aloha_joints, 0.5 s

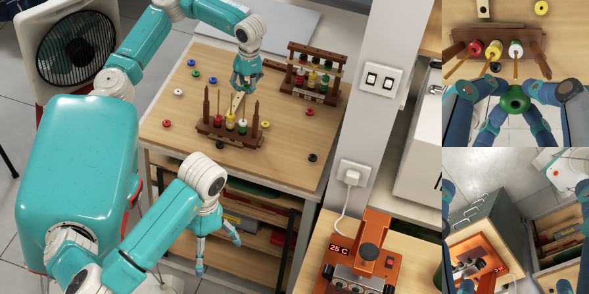R joints 147 78 -95 93 135 -115 -40, 349 -296 1198, 0 0 -100, 0 100 0, 126, tips 0 -73 123, 72 0 123, 0 72 123, -72 0 123. L joints 104 88 -79 105 -68 98 68, 428 376 993, -1 1 -100, 89 46 0, 23, tips 0 18 123, 18 0 123, 0 -18 123, -18 0 123. Torso joints 314. Base. Camera 400 -1029 2349, -2 65 -76, 100 6 3
[1.815, 1.538, -1.379, 1.835, -1.191, 1.707, 1.178, 0.18, 0.000, 0.018, 0.123, 0.018, 0.000, 0.123, 0.000, -0.018, 0.123, -0.018, 0.000, 0.123, 2.560, 1.367, -1.661, 1.619, 2.354, -2.009, -0.697, 1.00, 0.000, -0.073, 0.123, 0.072, 0.000, 0.123, 0.000, 0.072, 0.123, -0.072, 0.000, 0.123, 0.314, 0.000, 0.000, 0.000]

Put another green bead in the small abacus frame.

[1.763, 1.546, -1.393, 1.876, -1.223, 1.643, 1.186, 0.06, 0.000, 0.013, 0.121, 0.009, 0.001, 0.119, 0.000, -0.012, 0.120, -0.009, 0.001, 0.119, 2.560, 1.368, -1.661, 1.620, 2.354, -2.009, -0.697, 1.00, 0.000, -0.073, 0.123, 0.072, 0.000, 0.123, 0.000, 0.072, 0.123, -0.072, 0.000, 0.123, 0.314, 0.000, 0.000, 0.000]
